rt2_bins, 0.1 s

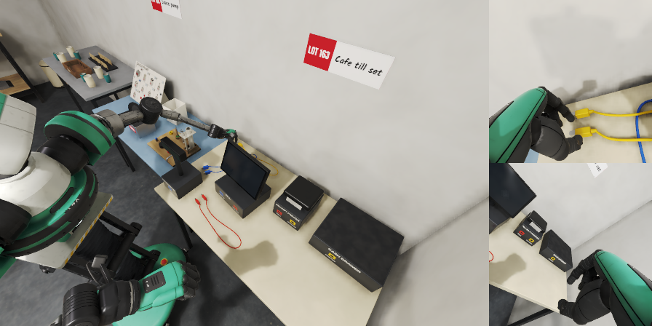R 519 -135 365, 39 7 -92, 62 71 32, 15, tips 15 25 124, 15 68 125, 6 44 75, -10 40 66, -22 39 60. L 430 735 41, 24 8 -97, -25 -96 -14, 13, tips 15 -27 124, 15 -66 126, 6 -44 74, -10 -40 66, -22 -39 60. Base. Camera 665 -247 963, -11 67 -74, 98 19 2

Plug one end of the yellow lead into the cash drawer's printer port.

0 128 128 128 128 128 128 215 128 128 128 128 128 128 128 128 128 128 128 128 128 128 128 128 129 123 129 128 129 220 128 128 128 128 128 128 128 128 128 128 128 128 128 128 128 128 128 128
